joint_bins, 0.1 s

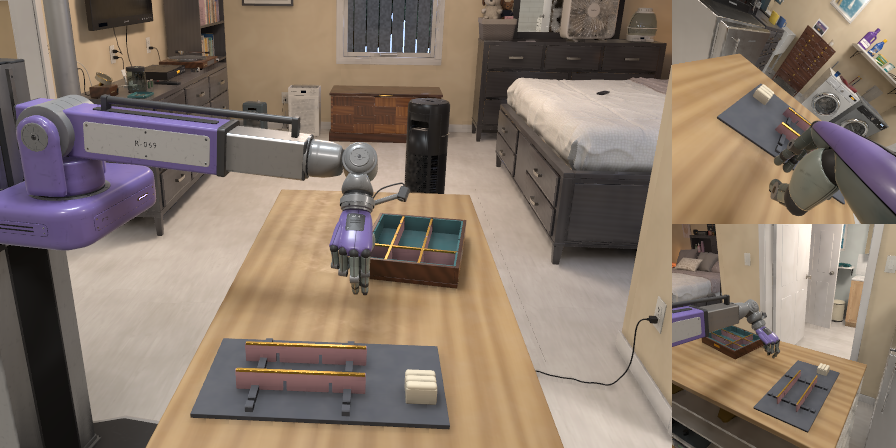R joints -5 86 134 -37 -86 92, 688 -55 92, 1 1 -100, 10 -100 -1, 17, tips 15 32 122, 24 64 123, 7 64 123, -8 31 78, -19 32 70. Torso joints 661. Base. Camera 894 -1112 618, -22 91 -35, 97 24 0

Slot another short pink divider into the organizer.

136 128 124 128 134 121 48 128 128 128 128 128 128 128 128 128 128 128 128 128 128 128 128 128 128 128
